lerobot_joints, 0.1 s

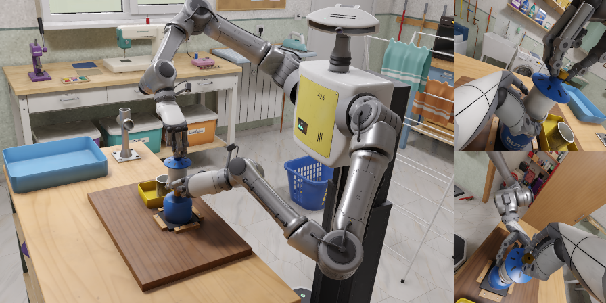R joints 115 52 -123 98 -15 36 105, 569 -28 265, 0 0 -100, -3 100 0, 18, tips 15 32 134, 26 66 135, 7 65 135, -11 47 60. L joints 34 39 -39 125 -161 57 -70, 564 -19 161, 25 -85 -47, -96 -28 0, 43, tips 12 -11 134, 17 -92 135, 7 -48 68, -11 -46 60. Torso joints 789. Base. Camera 919 1141 818, -36 -84 -41, -92 38 4
{"right_j1.pos": 115.2, "right_j2.pos": 51.9, "right_j3.pos": -123.5, "right_j4.pos": 98.5, "right_j5.pos": -15.0, "right_j6.pos": 35.7, "right_j7.pos": 105.0, "right_grip.pos": 17, "right_thumb_x.pos": 15.4, "right_thumb_y.pos": 31.5, "right_thumb_z.pos": 134.0, "right_index_x.pos": 25.9, "right_index_y.pos": 65.9, "right_index_z.pos": 135.1, "right_middle_x.pos": 6.6, "right_middle_y.pos": 65.1, "right_middle_z.pos": 134.7, "right_ring_x.pos": -10.8, "right_ring_y.pos": 47.0, "right_ring_z.pos": 60.1, "left_j1.pos": 33.7, "left_j2.pos": 38.9, "left_j3.pos": -38.6, "left_j4.pos": 125.0, "left_j5.pos": -160.8, "left_j6.pos": 57.3, "left_j7.pos": -69.7, "left_grip.pos": 41, "left_thumb_x.pos": 12.1, "left_thumb_y.pos": -11.3, "left_thumb_z.pos": 134.0, "left_index_x.pos": 16.8, "left_index_y.pos": -92.2, "left_index_z.pos": 135.4, "left_middle_x.pos": 6.6, "left_middle_y.pos": -48.2, "left_middle_z.pos": 67.5, "left_ring_x.pos": -11.2, "left_ring_y.pos": -46.5, "left_ring_z.pos": 60.1, "t1.pos": 789.1, "forward.pos": 0.0, "left.pos": 0.0, "turn_left.pos": 0.0}

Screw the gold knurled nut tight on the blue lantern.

{"right_j1.pos": 115.5, "right_j2.pos": 52.0, "right_j3.pos": -123.9, "right_j4.pos": 99.0, "right_j5.pos": -15.0, "right_j6.pos": 34.4, "right_j7.pos": 106.1, "right_grip.pos": 3, "right_thumb_x.pos": 13.1, "right_thumb_y.pos": 44.8, "right_thumb_z.pos": 130.0, "right_index_x.pos": 24.3, "right_index_y.pos": 59.8, "right_index_z.pos": 132.8, "right_middle_x.pos": 6.4, "right_middle_y.pos": 59.9, "right_middle_z.pos": 132.7, "right_ring_x.pos": -10.8, "right_ring_y.pos": 46.3, "right_ring_z.pos": 60.5, "left_j1.pos": 33.8, "left_j2.pos": 38.8, "left_j3.pos": -38.6, "left_j4.pos": 125.0, "left_j5.pos": -160.8, "left_j6.pos": 57.4, "left_j7.pos": -69.7, "left_grip.pos": 27, "left_thumb_x.pos": 12.9, "left_thumb_y.pos": -25.6, "left_thumb_z.pos": 132.9, "left_index_x.pos": 17.3, "left_index_y.pos": -76.5, "left_index_z.pos": 134.5, "left_middle_x.pos": 6.6, "left_middle_y.pos": -48.2, "left_middle_z.pos": 67.4, "left_ring_x.pos": -11.1, "left_ring_y.pos": -45.7, "left_ring_z.pos": 60.8, "t1.pos": 789.1, "forward.pos": 0.0, "left.pos": 0.1, "turn_left.pos": 0.0}
